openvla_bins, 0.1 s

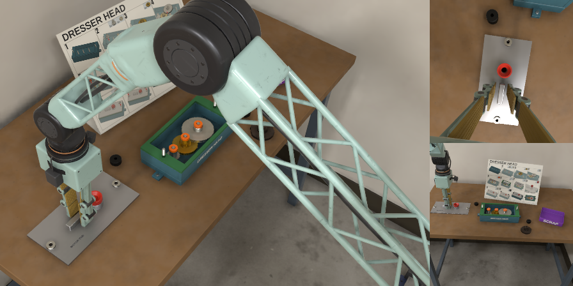R -331 168 1455, -7 66 74, 82 46 -34, 34. Camera 1249, 7 -67 -74

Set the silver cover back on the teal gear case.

128 128 128 128 128 128 0
